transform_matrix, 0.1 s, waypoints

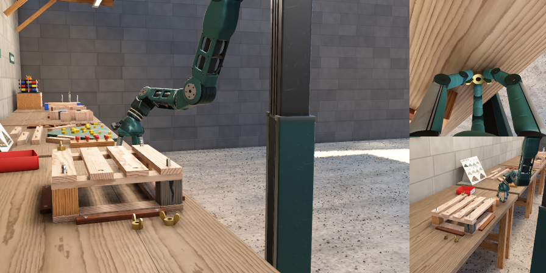R 418 -233 17, 0 0 -100, -91 -42 0, 24, tips 0 -19 153, 18 11 153, -18 11 152. Base. Camera 173 1365 306, -2 -99 -13, -100 2 0
matrix: 0.417 -0.909 -0.002 0.418 -0.909 -0.417 0.002 -0.233 -0.002 0.001 -1.000 0.017; gripper: 0.024; thumb: 0.000 -0.019 0.153; index: 0.018 0.011 0.153; middle: -0.018 0.011 0.152
base: 0.000 0.000 0.000

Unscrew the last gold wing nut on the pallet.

matrix: 0.417 -0.909 -0.002 0.418 -0.909 -0.417 0.001 -0.233 -0.002 0.001 -1.000 0.037; gripper: 0.046; thumb: 0.000 -0.033 0.153; index: 0.028 0.017 0.153; middle: -0.029 0.017 0.152
